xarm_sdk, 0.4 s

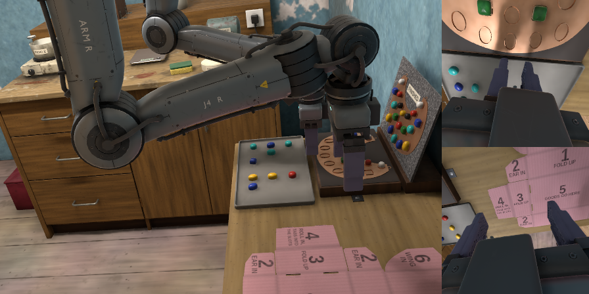R 358 -173 201, 0 0 -100, 0 -100 0, 94. L 328 133 68, 0 0 -100, -9 -100 0, 24. Base. Camera 247 -813 609, -13 87 -48, 99 7 -13
right.set_servo_cartesian([358.4, -173.0, 201.2, -180.0, 0.0, 0.0])
right.set_gripper_position(850)
left.set_servo_cartesian([328.2, 133.4, 68.2, -180.0, -0.1, -5.0])
left.set_gripper_position(217)
base.move(0.0, 0.0, 0.0)

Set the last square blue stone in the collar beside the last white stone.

right.set_servo_cartesian([358.2, -173.0, 201.1, -180.0, 0.0, 0.0])
left.set_servo_cartesian([240.6, 162.9, 61.6, -180.0, -0.1, -10.9])
